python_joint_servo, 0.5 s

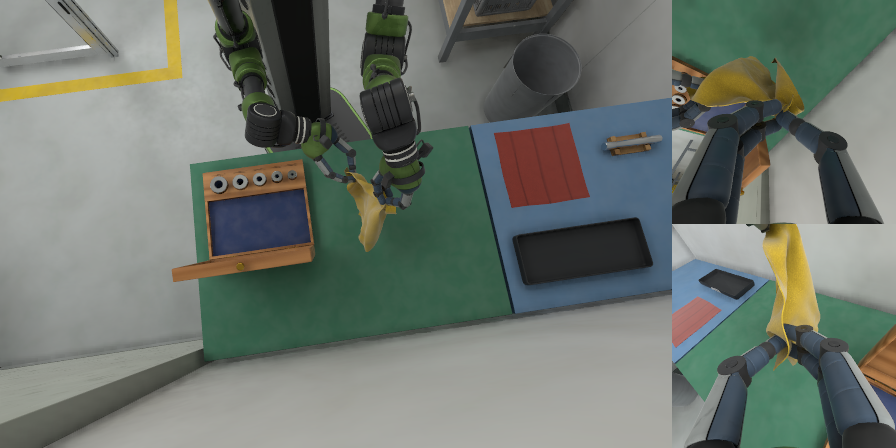R joints 16 -20 139 65 -85 55, 473 -164 255, 85 22 -48, 22 -97 -6, 0, tips 0 -5 146, 12 3 147, -12 5 147. L joints -40 38 100 -26 -94 -143, 588 -143 338, 16 -17 -97, 98 10 14, 0, tips 0 0 144, 12 -11 146, -12 -8 146. Torso joints 698. Base. Camera 698 -356 1111, -16 11 -98, 55 83 0
right.servo_j([0.274, -0.345, 2.427, 1.135, -1.491, 0.966])
right.gripper.move(0.000)
right.move_thumb(0.000, -0.005, 0.146)
right.move_index(0.012, 0.003, 0.147)
right.move_middle(-0.012, 0.005, 0.147)
left.servo_j([-0.692, 0.665, 1.738, -0.447, -1.632, -2.503])
left.gripper.move(0.000)
left.move_thumb(0.000, 0.000, 0.144)
left.move_index(0.012, -0.011, 0.146)
left.move_middle(-0.012, -0.008, 0.146)
torso.move(0.698)
base.move(0.000, 0.000, 0.000)

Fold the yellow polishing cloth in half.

right.servo_j([0.417, -0.047, 2.391, 1.174, -1.864, 1.184])
right.move_thumb(0.000, 0.026, 0.125)
right.move_index(0.012, -0.020, 0.133)
right.move_middle(-0.012, -0.022, 0.132)
left.servo_j([-0.636, 0.694, 1.507, -0.420, -1.438, -2.197])
left.gripper.move(0.001)
left.move_thumb(0.000, -0.025, 0.127)
left.move_index(0.012, 0.009, 0.136)
left.move_middle(-0.012, 0.012, 0.136)
